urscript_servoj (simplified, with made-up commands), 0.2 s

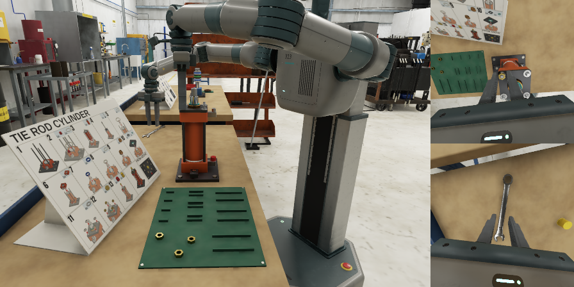R joints 109 82 -124 95 -89 74 -29, 483 -627 45, 0 0 -100, -66 76 0, 34. L joints 102 6 -88 88 -79 93 -123, 571 -81 247, 1 0 -100, -44 -90 -1, 25. Torso joints 637. Base. Camera 962 745 430, -50 -80 -33, -85 53 1
right: servoj([1.8954, 1.4358, -2.1666, 1.6593, -1.5501, 1.2908, -0.5070])
right: rq_move(187)
left: servoj([1.7842, 0.1006, -1.5384, 1.5306, -1.3707, 1.6311, -2.1524])
left: rq_move(205)
set_torso([0.637])
set_base([0.000, 0.000, 0.0000])

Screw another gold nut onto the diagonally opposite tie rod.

left: servoj([1.8126, 0.1190, -1.5241, 1.5046, -1.3416, 1.6565, -2.1064])
set_base([0.000, 0.000, 0.0003])
